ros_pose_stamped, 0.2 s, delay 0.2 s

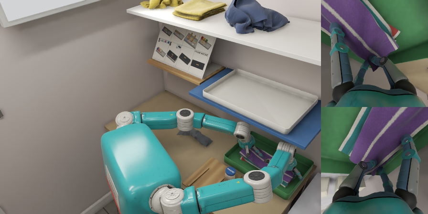R 707 -242 71, 40 12 -91, 90 12 41, 0, tips 0 -1 123, 75 0 122, 0 12 124, -75 0 122. L 641 -39 75, 44 13 -89, -87 -16 -46, 0, tips 0 -7 119, 85 0 117, 0 -20 122, -75 0 122. Base. Camera -167 -798 1153, 30 75 -59, 90 -43 -8
right_pose: {position: {x: 0.7073, y: -0.2415, z: 0.0711}, orientation: {x: 0.637, y: 0.740, z: 0.181, w: 0.114}}
right_gripper: {position: 0.0003}
right_thumb: {thumb_x: 0.0000, thumb_y: -0.0012, thumb_z: 0.1230}
right_index: {index_x: 0.0754, index_y: 0.0000, index_z: 0.1220}
right_middle: {middle_x: 0.0000, middle_y: 0.0125, middle_z: 0.1240}
right_ring: {ring_x: -0.0754, ring_y: 0.0000, ring_z: 0.1219}
left_pose: {position: {x: 0.6408, y: -0.0387, z: 0.0753}, orientation: {x: -0.750, y: 0.617, z: -0.134, w: 0.196}}
left_gripper: {position: 0.0000}
left_thumb: {thumb_x: 0.0000, thumb_y: -0.0071, thumb_z: 0.1192}
left_index: {index_x: 0.0852, index_y: 0.0000, index_z: 0.1174}
left_middle: {middle_x: 0.0000, middle_y: -0.0203, middle_z: 0.1217}
left_ring: {ring_x: -0.0751, ring_y: 0.0000, ring_z: 0.1218}
base: {forward: 0.0000, left: 0.0000, turn_left: 0.000}

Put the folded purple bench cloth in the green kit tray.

right_pose: {position: {x: 0.7074, y: -0.2416, z: 0.0713}, orientation: {x: 0.637, y: 0.740, z: 0.181, w: 0.114}}
right_gripper: {position: 0.0470}
right_thumb: {thumb_x: 0.0000, thumb_y: -0.0309, thumb_z: 0.1231}
right_index: {index_x: 0.0927, index_y: 0.0000, index_z: 0.1116}
right_middle: {middle_x: 0.0000, middle_y: 0.0316, middle_z: 0.1231}
right_ring: {ring_x: -0.0922, ring_y: 0.0000, ring_z: 0.1124}
left_gripper: {position: 0.0444}
left_thumb: {thumb_x: 0.0000, thumb_y: 0.0277, thumb_z: 0.1235}
left_index: {index_x: 0.0949, index_y: 0.0000, index_z: 0.1098}
left_middle: {middle_x: 0.0000, middle_y: -0.0308, middle_z: 0.1234}
left_ring: {ring_x: -0.0923, ring_y: 0.0000, ring_z: 0.1117}
